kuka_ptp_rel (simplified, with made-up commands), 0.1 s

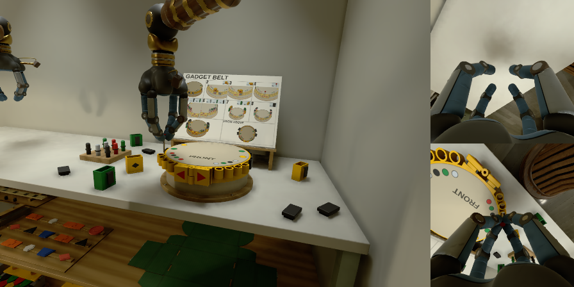R joints 80 66 -123 127 50 -81 -29, 435 -303 166, 1 0 -100, 6 100 0, 8, tips 0 -13 179, 14 0 178, 0 14 179, -13 0 178. L joints 12 27 20 90 -10 -115 56, 640 518 216, 0 0 -100, 0 -100 0, 50, tips 0 35 179, 34 0 178, 0 -35 179, -35 0 179. Torso joints 613. Base. Camera -138 -578 303, 95 21 -25, 23 -97 4

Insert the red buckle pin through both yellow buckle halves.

R: PTP_REL {A1 3.05, A2 1.15, A3 -0.62, A4 0.68, A5 0.23, A6 0.70, A7 0.09}
R: GRIP(0.0)
L: GRIP(49.9)
